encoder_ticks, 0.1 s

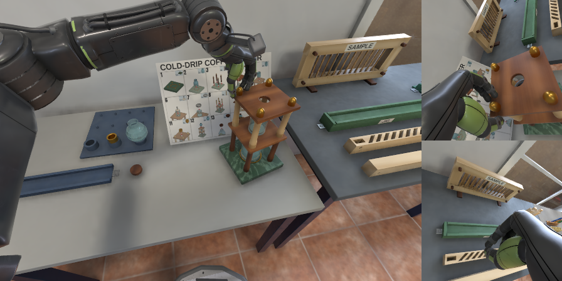R joints 89 64 -49 82 -118 98 -153, 521 -481 1094, -1 0 -100, 94 -35 -1, 0, tips 14 41 123, 18 52 125, 7 44 68, -10 41 61, -22 40 55. L joints 102 16 -89 83 83 -60 30, 546 -67 1005, 3 -3 -100, -74 67 -4, 33, tips 15 -22 124, 24 -70 125, 6 -71 125, -10 -41 58, -22 -40 52. Torso joints 338. Base. Camera 101 -1 1304, 66 2 -75, 2 -100 0
3062,2776,1490,2981,707,3163,304,0,14,41,123,18,52,125,7,44,68,-10,41,61,-22,40,55,3213,2225,1037,2990,2994,1360,2384,33,15,-22,124,24,-70,125,6,-71,125,-10,-41,58,-22,-40,52,338,0,0,2048

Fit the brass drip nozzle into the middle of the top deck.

3062,2776,1490,2981,706,3163,303,0,15,44,122,18,50,125,7,44,69,-10,42,61,-21,40,55,3237,2222,1037,2979,3021,1352,2373,46,15,-17,124,24,-77,125,6,-78,125,-10,-41,63,-21,-38,56,338,0,0,2048
